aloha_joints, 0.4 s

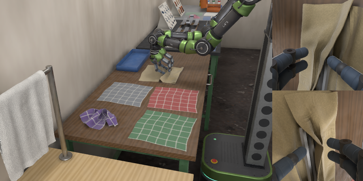R joints -16 27 70 -1 -94 -163, 532 -64 890, -60 1 -80, -80 1 60, 32, tips 0 -26 146, 12 23 147, -12 23 146. L joints -19 29 66 -1 -93 -161, 534 37 890, -60 1 -80, 80 -1 -60, 30, tips 0 24 145, 12 -23 147, -12 -23 147. Torso joints 684. Base. Camera 252 1702 1585, 26 -86 -45, -96 -28 -3
[-0.338, 0.510, 1.160, -0.021, -1.619, -2.816, 0.24, 0.000, 0.024, 0.145, 0.012, -0.023, 0.147, -0.012, -0.023, 0.147, -0.286, 0.472, 1.220, -0.013, -1.636, -2.845, 0.26, 0.000, -0.026, 0.146, 0.012, 0.023, 0.147, -0.012, 0.023, 0.146, 0.684, 0.000, 0.000, 0.000]

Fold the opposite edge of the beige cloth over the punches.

[-0.339, 0.444, 1.360, -0.109, -1.487, -2.821, 0.24, 0.000, 0.024, 0.145, 0.012, -0.023, 0.147, -0.012, -0.023, 0.146, -0.287, 0.416, 1.404, -0.094, -1.501, -2.851, 0.24, 0.000, -0.024, 0.146, 0.012, 0.023, 0.146, -0.012, 0.023, 0.146, 0.684, 0.000, 0.000, 0.000]
